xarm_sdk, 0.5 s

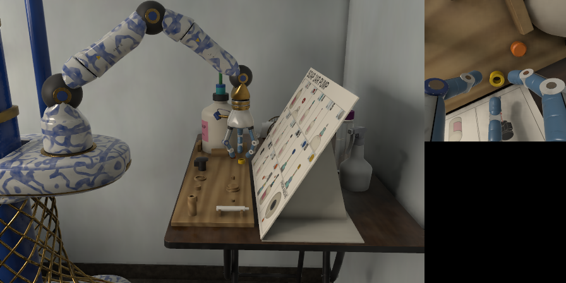R 578 149 51, 0 0 -100, 87 49 0, 41, tips 0 -29 147, 25 14 146, -25 14 146. Base. Camera 545 -1135 476, -5 96 -29, 100 4 -1
arm.set_servo_cartesian([578.3, 149.3, 51.0, 179.7, -0.2, 119.6])
arm.set_gripper_position(246)
arm.move_thumb(0.0, -28.7, 146.5)
arm.move_index(25.0, 13.8, 146.4)
arm.move_middle(-24.7, 14.0, 146.4)
base.move(0.0, 0.0, 0.0)

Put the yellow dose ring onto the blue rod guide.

arm.set_servo_cartesian([582.7, 150.2, 49.2, 179.8, -0.3, 119.6])
arm.set_gripper_position(221)
arm.move_thumb(0.0, -27.7, 146.5)
arm.move_index(24.0, 13.8, 146.4)
arm.move_middle(-23.7, 14.0, 146.4)
base.move(0.0, 0.1, 0.0)
